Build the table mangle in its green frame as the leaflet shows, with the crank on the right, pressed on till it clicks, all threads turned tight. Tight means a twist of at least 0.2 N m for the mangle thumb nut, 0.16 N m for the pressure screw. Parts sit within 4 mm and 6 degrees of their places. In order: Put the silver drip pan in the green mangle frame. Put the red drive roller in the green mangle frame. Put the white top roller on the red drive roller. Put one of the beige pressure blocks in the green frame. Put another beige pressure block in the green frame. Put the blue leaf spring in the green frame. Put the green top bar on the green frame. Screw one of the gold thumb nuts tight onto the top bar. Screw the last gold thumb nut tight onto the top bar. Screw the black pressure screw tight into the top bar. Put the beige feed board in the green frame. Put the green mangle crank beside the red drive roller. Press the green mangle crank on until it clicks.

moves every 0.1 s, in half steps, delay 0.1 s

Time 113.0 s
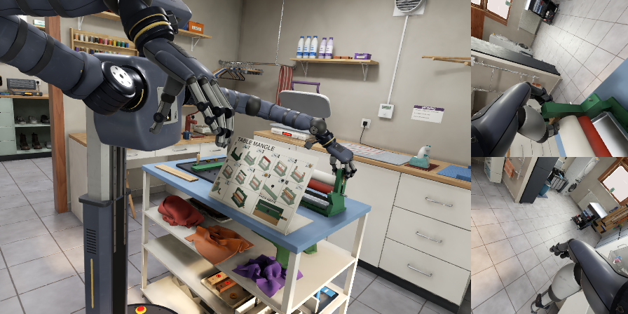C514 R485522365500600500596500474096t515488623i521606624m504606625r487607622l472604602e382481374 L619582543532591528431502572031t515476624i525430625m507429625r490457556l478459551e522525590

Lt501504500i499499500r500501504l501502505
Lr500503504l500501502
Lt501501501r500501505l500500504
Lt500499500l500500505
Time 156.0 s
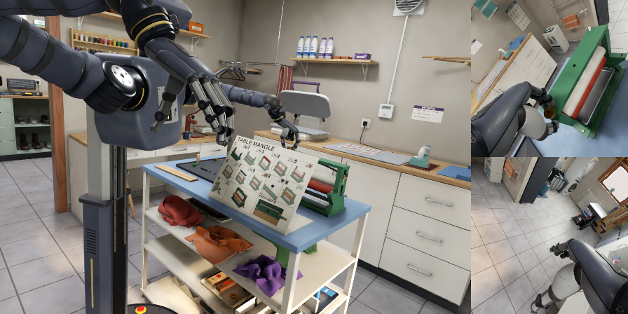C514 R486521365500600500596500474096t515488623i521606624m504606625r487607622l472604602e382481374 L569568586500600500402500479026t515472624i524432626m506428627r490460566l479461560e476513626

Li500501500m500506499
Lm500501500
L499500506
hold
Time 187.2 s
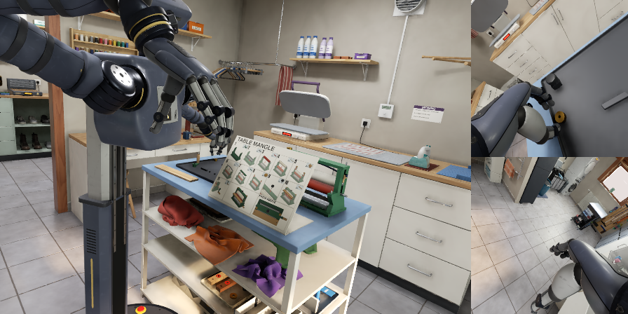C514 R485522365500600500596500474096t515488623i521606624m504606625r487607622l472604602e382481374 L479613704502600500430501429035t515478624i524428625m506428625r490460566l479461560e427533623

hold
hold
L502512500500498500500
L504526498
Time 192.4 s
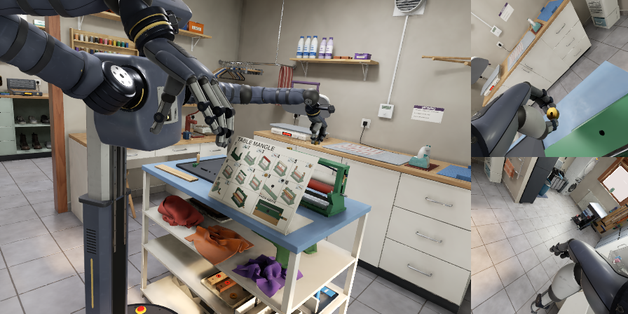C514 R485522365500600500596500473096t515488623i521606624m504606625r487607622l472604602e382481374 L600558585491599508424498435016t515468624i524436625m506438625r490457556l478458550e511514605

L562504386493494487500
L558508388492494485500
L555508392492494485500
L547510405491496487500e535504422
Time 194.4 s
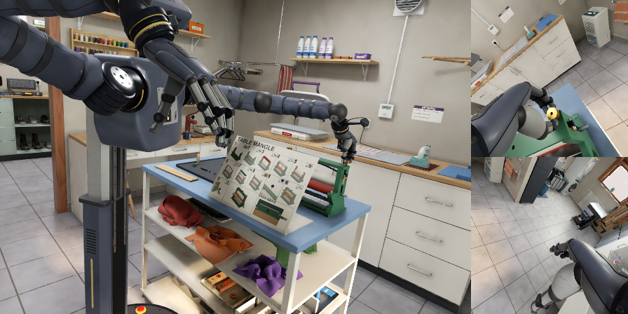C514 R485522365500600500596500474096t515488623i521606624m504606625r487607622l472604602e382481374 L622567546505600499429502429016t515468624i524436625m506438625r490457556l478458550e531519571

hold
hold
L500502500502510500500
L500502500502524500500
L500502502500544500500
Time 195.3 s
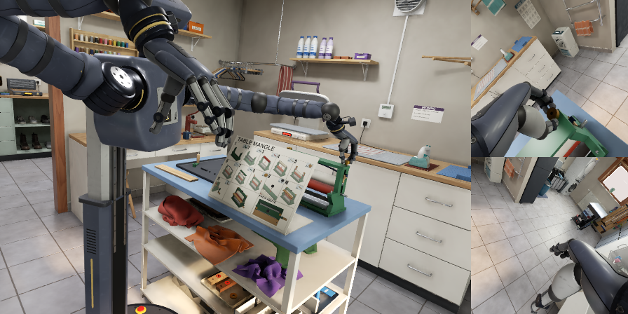C514 R485522365500600500596500474096t515488623i521606624m504606625r487607622l472604602e382481374 L622568546504600498406503465016t515468624i524436625m506439625r490457556l478458550e527521581

L500502500500534500500t501486496i498509497m500506498
Lt500495499i499503499m500502499
L500502500498504500500t500501500i500499500m500499500
L500502500t500502500i501498500m500498500
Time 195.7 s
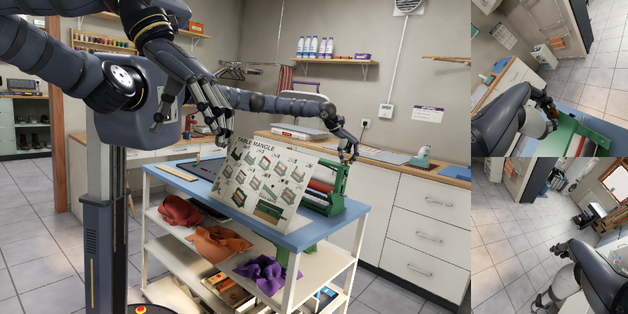C514 R485522365500600500596500474096t515488623i521606624m504606625r487607622l472604602e382481374 L622568546503600497400503491017t515469624i523435625m506438625r490457556l478458550e525521585

hold
hold
L502500496502500500500
L513498475505500505500i500501500
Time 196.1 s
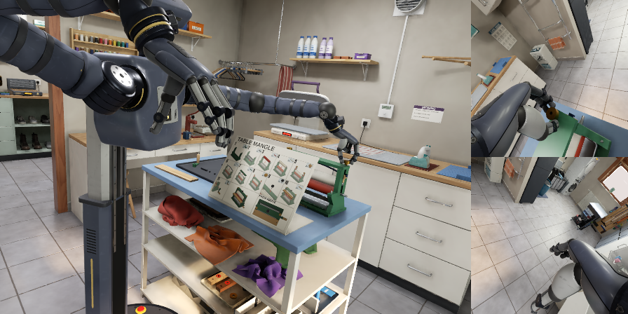C514 R485522365500600500596500474096t515488623i521606624m504606625r487607622l472604602e382481374 L622568546503600496400503491021t515471624i524433625m506436625r490457556l478458550e525521586

L522498464507498507500
L515498510
L498500566
L476500568t498497499
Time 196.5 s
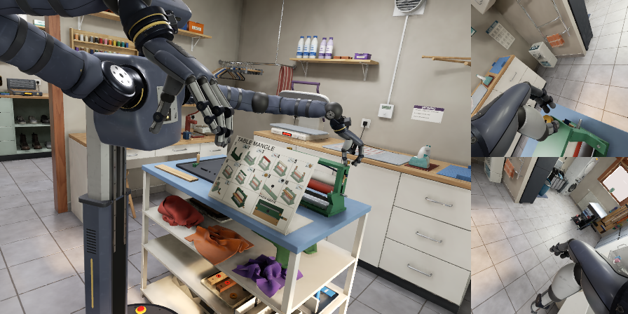C514 R485522364500600500596500473096t515488623i521606624m504606625r487607622l472604602e382481374 L625568543500600500400500491023t517473625i524434625m506436625r490457556l478458550e528520579

L466500530t494492498
L480500461t498497499m500499500r500501502l500501502e502494498
L502500418t500501500r500503504l500501503e525490457
L524500420e527496443
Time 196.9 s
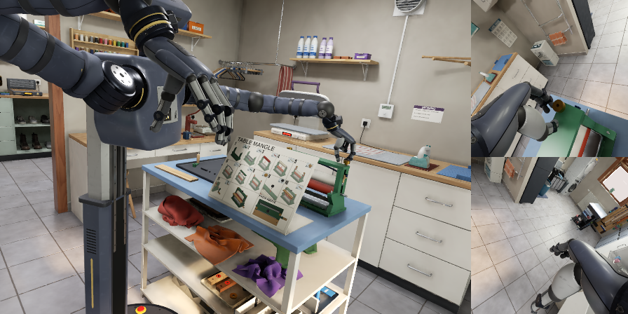C514 R485521366500600499596500474096t515488623i521606624m504606625r487607622l472604602e382481374 L620568550501600500401501489022t515470624i524432626m506436625r490457556l478458551e525520586

L530498465i499506499
R495502495 L518498538r500500502l500500502
R497496508 L495498590500500500500i499500500r500500502
L475502576i500499500r500500502l501502503
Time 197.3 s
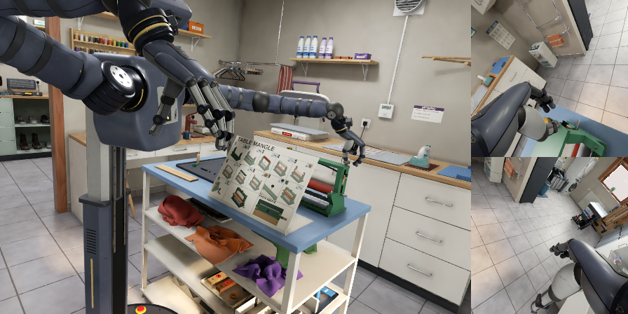C514 R485523363500600501596500473096t515488623i521606624m504606625r487607622l472604602e382481374 L625568542500600500400500490022t515472624i523435625m506435625r490460560l478459554e528520579

L468502530t493495500r500500502l501502503
L481502453t498498500r500500502l501501503
L503500410r500500502
L523498422r500500502l500500502
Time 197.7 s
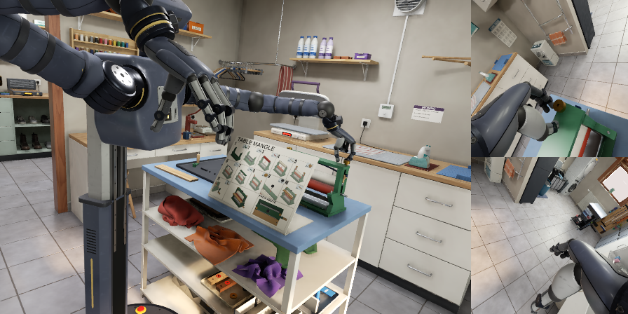C514 R485521366500600500596500474096t515488623i521606624m504606625r487607622l472604602e382481374 L620568550500600500401500489024t514472624i523432626m506435625r490460563l479461558e525520586

L530498469i500506499m501503499r500500502
L517498544i500502500
L498500588e478496546
L475500572i500499500e475492557
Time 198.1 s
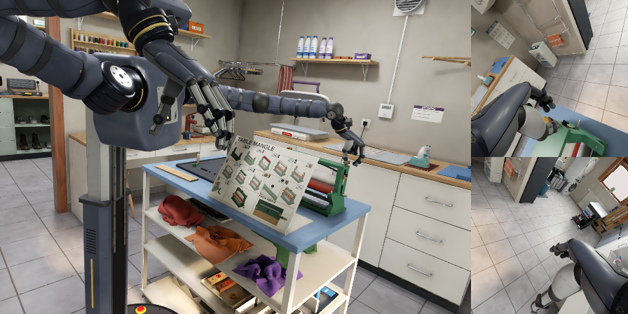C514 R485522363500600500596500473096t515488623i521606624m504606625r487607622l472604602e382481374 L625568543500600500400500490023t515472624i523435625m506434625r490460566l478461559e528521578

L467500526e476500546
L481502453e500504498
L504500412e524496454
L523500422i501503500e527500441
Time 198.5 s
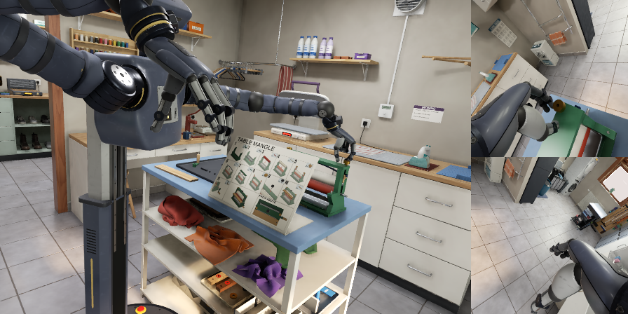C514 R485521366500600500596500474096t515488623i521606624m504606625r487607622l472604602e382481374 L620568550500600500401500489025t515472624i523431626m507434625r490460566l478461559e525520586

L530498469i501505499e517502456
L517500544e500500502
L498498588e478500546
L475500572e471502559
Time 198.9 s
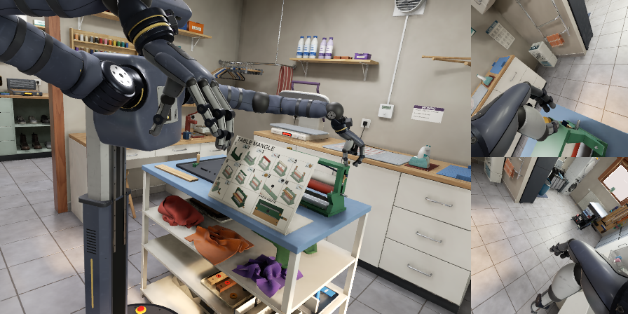C514 R485522363500600500596500473096t515488623i521606624m504606625r487607622l472604602e382481374 L625568543499600500400500490023t515472624i524435625m507434625r490460566l478461559e528520578

L466502528e476502546
L481502453i499499500e500500498
L502500412e521500456
L524500420e527500441
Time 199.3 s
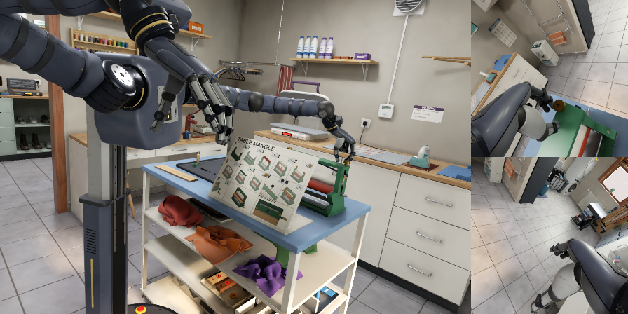C514 R485521366500600500596500474096t515488623i521606624m504606625r487607622l472604602e382481374 L620568550500600500401500489024t515472624i523432625m507434625r490460566l478461559e525520586

L532500470i500506499e520498454
L517496542i500502500e500498502
L496498588e480498546
L475502572
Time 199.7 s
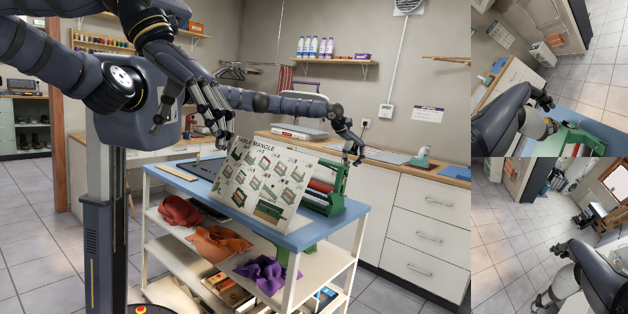C514 R485522363500600500596500473096t515488623i521606624m504606625r487607622l472604602e382481374 L625568543500600501400500490023t515472624i523435625m507434625r490460566l478461559e528520578

L468502528i500499500
L481500453
L502498412
L523498422i501503500
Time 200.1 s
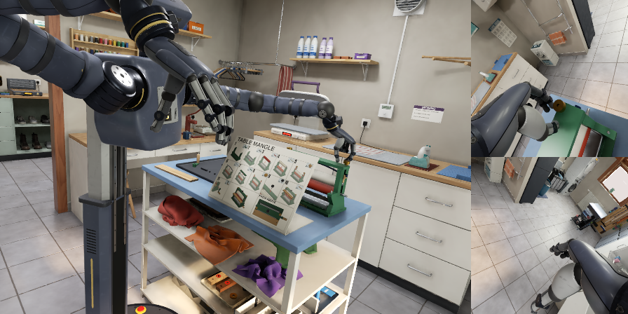C514 R485521366500600500596500474096t515488623i521606624m504606625r487607622l472604602e382481374 L620568550500600500401500489024t515472624i523432625m507434625r490460566l478461559e525520586

L530500469
L517498542
L498498586
L475502572
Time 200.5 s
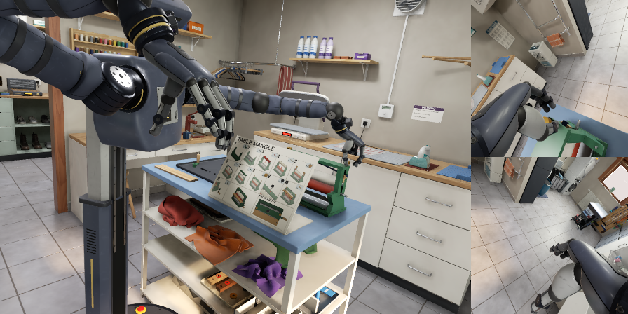C514 R485522363500600500596500473096t515488623i521606624m504606625r487607622l472604602e382481374 L625568543500600500400500490023t515472624i524434625m507434625r490460566l478461559e528521579

L466502528
L481502453e498496500
L502500412e521496456
L524500420e527498441
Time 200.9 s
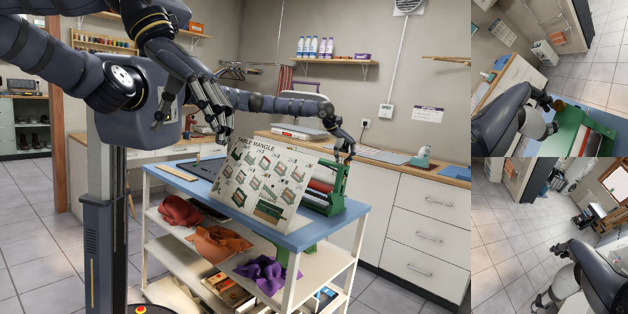C514 R485521366500600500596500474096t515488623i521606624m504606625r487607622l472604602e382481374 L620568550500600500401500489024t515472624i523432626m507434625r490460566l478461559e525521586

L530502471i500505499e519500456
L519496543e498500502
L498498586i500500499e481496544
L475502572i500499500e473500557
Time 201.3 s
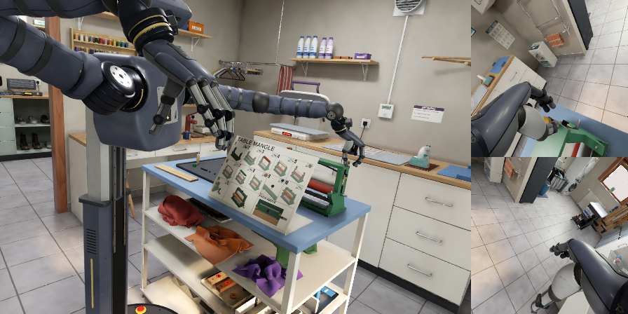C514 R485522363500600500596500473096t515488623i521606624m504606625r487607622l472604602e382481374 L625568543500600500400500490023t515473624i524435625m507434625r490460566l478461559e528520578

L466502528e476502546
L481500453e500500498
L498500411e521502458
L503500420e519502460
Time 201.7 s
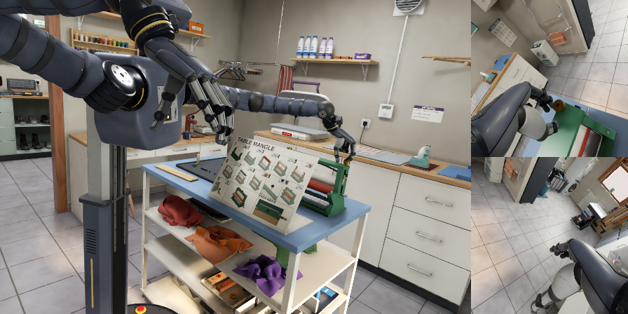C514 R485521366500600500596500474096t515488623i521606624m504606625r487607622l472604602e382481374 L620568550500600500401500489025t515472624i523431626m507434625r490460566l478461559e525520586

Li500506499
L495496493i500502500m500506499
Lm500501500
L503500506
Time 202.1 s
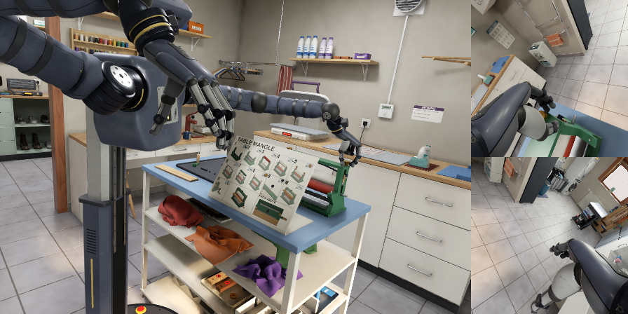C514 R485522364500600500596500473096t515488623i521606624m504606625r487607622l472604602e382481374 L620568539500600500400500490023t515472624i524435625m507434625r490460566l478461559e527521581

L522502505
L535502510
L521500545
L497500580
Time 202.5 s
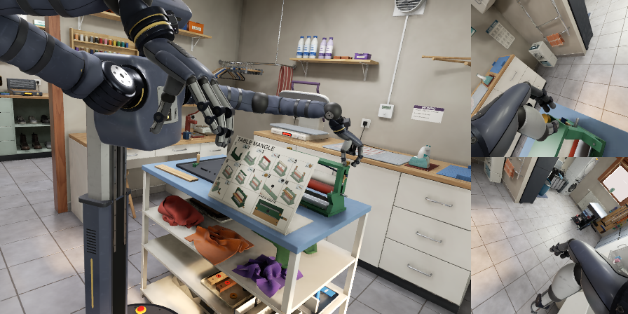C514 R485522365500600500596500473096t515488623i521606624m504606625r487607622l472604602e382481374 L624568541500600500400500490023t515472624i524435626m507434625r490460566l478461559e529521577

L474500569
L466500530t494494499
L481502459
L504502416t500499500e523492456
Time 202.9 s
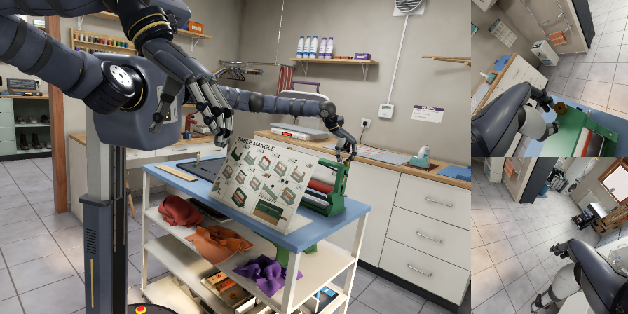C514 R485521365500600500596500474096t515488623i521606624m504606625r487607622l472604602e382481374 L620568552500600500400500490023t515473624i524435626m507434625r490460566l478461559e524521587

L524500420t501500500i500502499e529496441
L530498467i500506498e519496456
R495500495 L518498536i500501500
R497496508 L496498588
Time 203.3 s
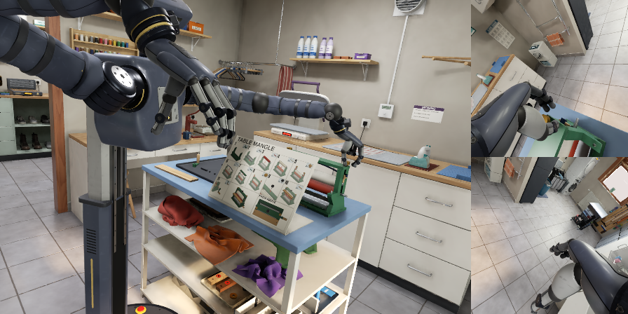C514 R486522364500600500596500474096t515488623i521606624m504606625r487607622l472604602e382481374 L624569540499600500400499490023t515472624i524435625m507434626r490460566l478461559e529520578

L473502573
L468502532t493496499
L481502453
L503500410
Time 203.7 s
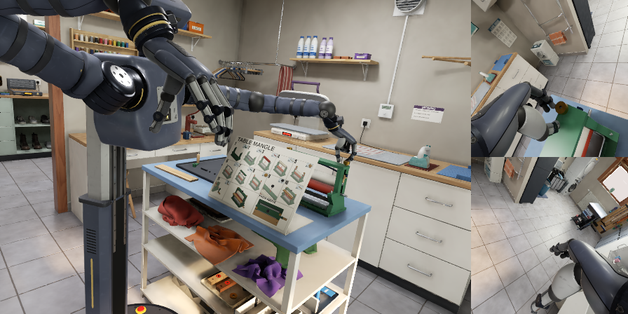C514 R485521366500600500596500473096t515488623i521606624m504606625r487607622l472604602e382481374 L620568552500600500400500490023t515473624i524435626m507434625r490460566l478461559e524521587

L522500420
L530500469i500505499
L519498545
L498498588
